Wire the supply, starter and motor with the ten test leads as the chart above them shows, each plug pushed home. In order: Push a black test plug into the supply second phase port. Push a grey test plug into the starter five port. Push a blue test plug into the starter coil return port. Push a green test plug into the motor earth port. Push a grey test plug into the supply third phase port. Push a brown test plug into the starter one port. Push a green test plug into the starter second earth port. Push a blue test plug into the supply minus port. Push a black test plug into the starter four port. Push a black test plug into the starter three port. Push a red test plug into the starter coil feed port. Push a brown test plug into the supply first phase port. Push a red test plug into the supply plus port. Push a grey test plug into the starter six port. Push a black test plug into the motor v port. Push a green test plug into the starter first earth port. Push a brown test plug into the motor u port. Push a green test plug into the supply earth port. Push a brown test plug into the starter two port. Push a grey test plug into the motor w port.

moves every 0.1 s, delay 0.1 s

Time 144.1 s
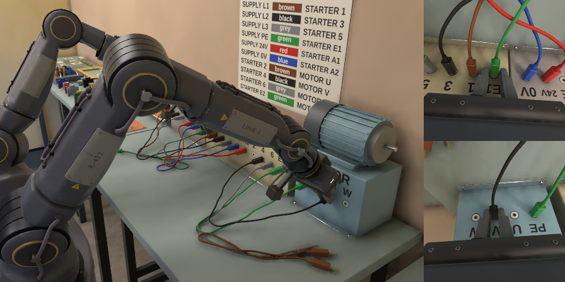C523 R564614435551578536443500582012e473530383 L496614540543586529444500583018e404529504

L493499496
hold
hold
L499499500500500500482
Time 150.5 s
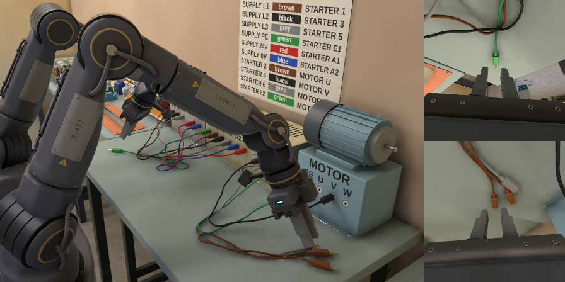C523 R547618402540589478548500587021e459523400 L428617537451586515470500405021e407524483

L497503500500496500500
hold
hold
R502508498499500498500 L495508501
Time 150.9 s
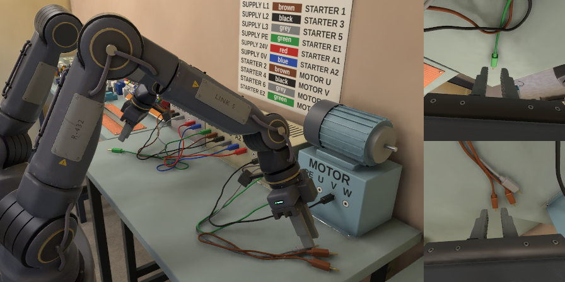C523 R547618402540589478548500587021e459522400 L427618537450586512476500403021e409526484

R505517497498500497500 L490516502500500498500e499501507
R508522496498499497500 L488521502
R508521495499500497500 L488520502
R507518494499500498500 L490517501499501499500
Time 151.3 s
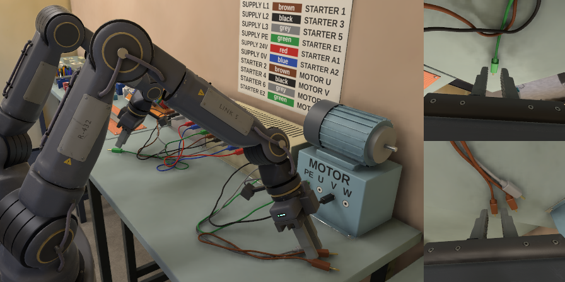C523 R550625401543587476548500588021e463525404 L424625538451586512477500403021e409526486

R505512496500500499479 L492512501499501499479
R503505498500500500500
L498501500
R499499500
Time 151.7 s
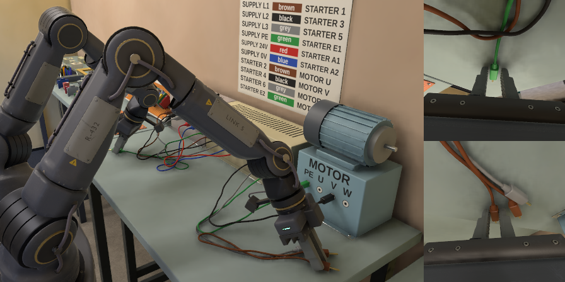C523 R552630399544587476548500588013e467528406 L421630538452587512476500403018e410527487

hold
L499500500
L500499500
R497495501 L503493499500502500500
R495491502500499500500 L507485498500506500500
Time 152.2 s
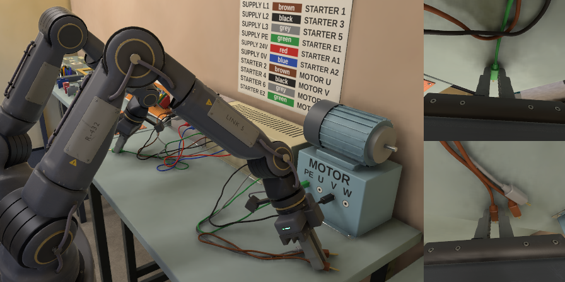C523 R552629399544587476548500588012e467528407 L421629538452587512475500403012e410527487

R492485503500495500500 L510478497501515500500
R490481504500491500500 L513474496501525500500
R487477505500487500500 L514473496500530500500
R486474507500484500500 L515472497500531500500
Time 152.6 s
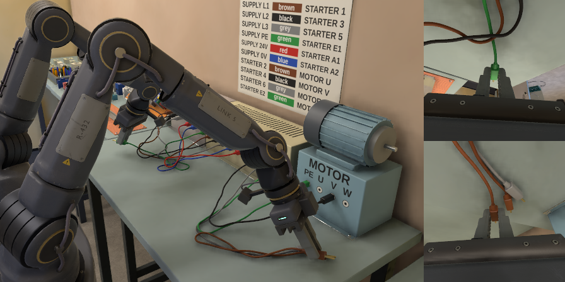C523 R549623401546587480540500592012e462524402 L427620537457587525450500413012e404523483

R485472508500482500500 L516473498500531500500
R486471510500481500500 L519474500500532500500
R489475514500481500500 L521481507500531500500
R492479520500481500500 L523488513500531500500
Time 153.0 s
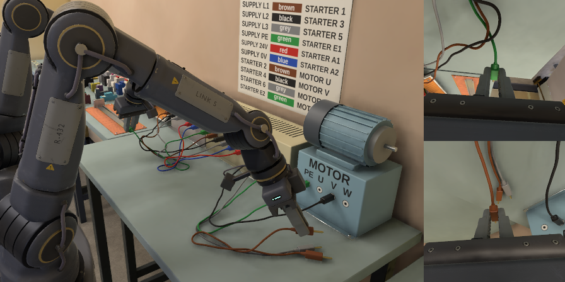C523 R543611405550586493514500599012e453519388 L434609537473587542416500445012e392517481

R497486527500481500500 L525494518500531500500
R502493530500482500500 L524498520500531499500
R505498532500481500500 L525499521500532499500
R506499532500481500500 L524499520501531499500
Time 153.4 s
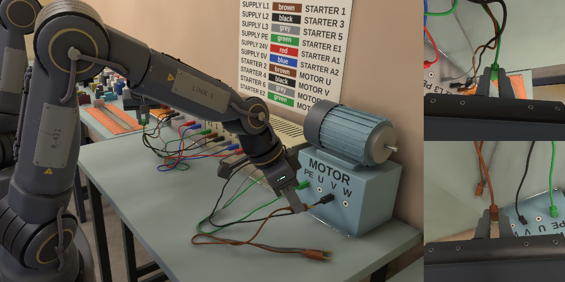C523 R543607417550587507485500599012e451518383 L445607544495587549401500489012e387517485

R506499531501481500500 L524499520501531500500
R506499532501481500500 L524499520500532500500
R508501530500483500500 L523499520500531499500
R509503527500485500500 L523499520500531499500
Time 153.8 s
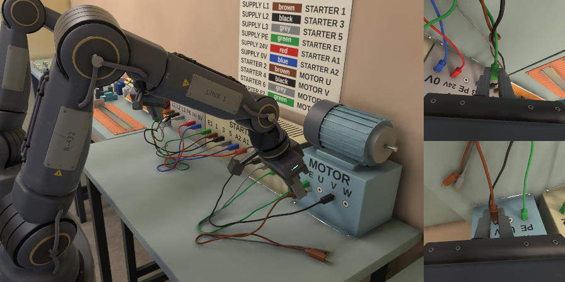C523 R546607430545587521459500591012e457520385 L456607553518587547406500535012e385518493

R511506520500489499500 L524500520500532500500
R513508513500493499500 L523501519500531500500
R511510508500496500500 L518506515501528500500
R507510505500498500500 L513512510501523500500
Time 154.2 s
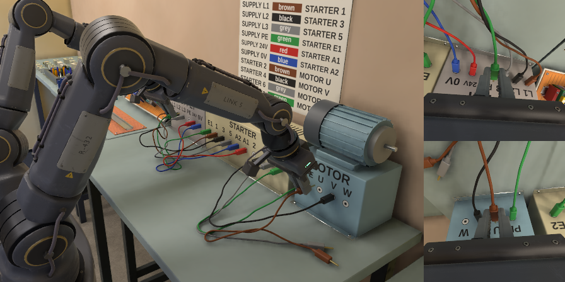C523 R552610439542587527446500584012e464524388 L467607562536587534431500573012e384521504

R503509503 L509515506500513499500
R502507501 L505515503
L502509501500501500500
hold
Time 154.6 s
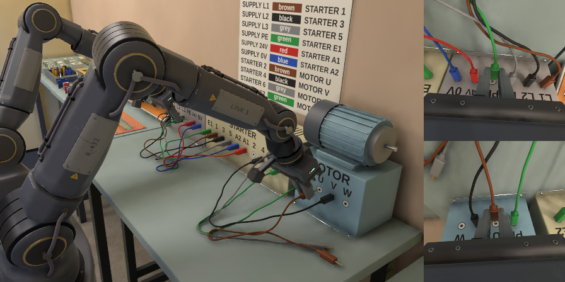C523 R554614440542587527445500583012e468526390 L471614564542586527444501583012e386526512

hold
L499499499
R499500500500499500500
R501500501 L501499500500501500500
R502500501 L503500501500502500500
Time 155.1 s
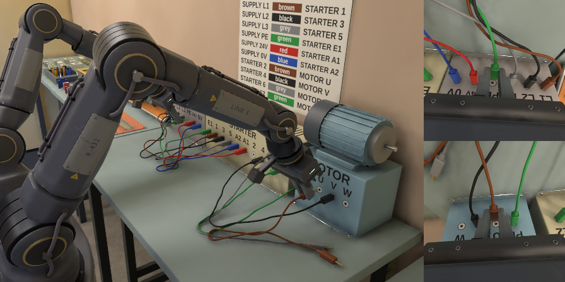C523 R554614440542587528444500583012e468527390 L471614564542587527444501583012e386526512

R503500502 L504500502
R505500503 L505499503
R507499505 L506499504
R509499506501500499500 L508499506
